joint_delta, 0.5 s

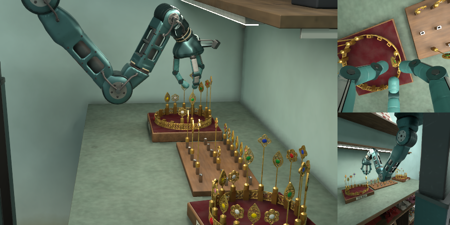R joints -7 31 120 23 -106 159, 529 95 194, 16 2 -99, -74 -66 -14, 21, tips 0 -19 153, 16 10 152, -17 10 152. Torso joints 679. Base. Camera 305 -1393 534, 10 95 -28, 100 -10 1

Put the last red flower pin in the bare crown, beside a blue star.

R763542372854501400499t500500500i500499500m500500500 B500500500
